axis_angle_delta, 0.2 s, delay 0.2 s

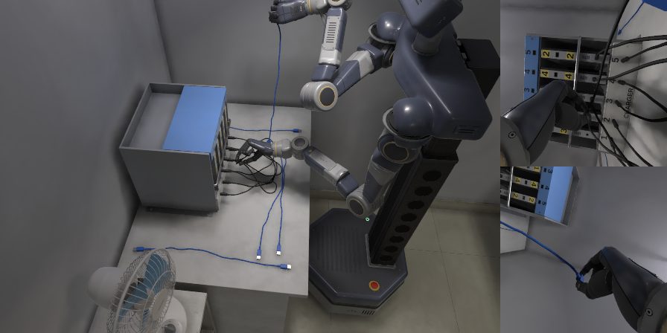R 453 -282 557, 55 -70 -46, 79 61 2, 2, tips 15 34 124, 16 59 126, 7 44 66, -10 42 60, -21 41 54. L 553 9 129, 71 45 -54, -69 58 -43, 0, tips 15 -37 124, 16 -58 125, 7 -45 63, -10 -43 56, -22 -42 51. Base. Camera 391 948 1234, 8 -63 -77, -99 -11 -2

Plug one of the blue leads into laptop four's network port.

right position: -0.3 6.6 1.5; rotation: -0.40 -0.33 0.86 7.8; gripper: 0.0; thumb: 0.1 0.6 -0.2; index: 0.1 -0.7 -0.2; middle: 0.0 0.0 0.0; little: 0.1 0.0 -0.1
left position: 0.0 0.0 0.0; gripper: 0.0; thumb: 0.1 -1.2 -0.4; index: 0.2 1.2 -0.4; middle: 0.0 0.0 0.0; ring: 0.0 0.1 0.0; little: 0.0 0.0 0.0
base: 0.0 0.0 0.0
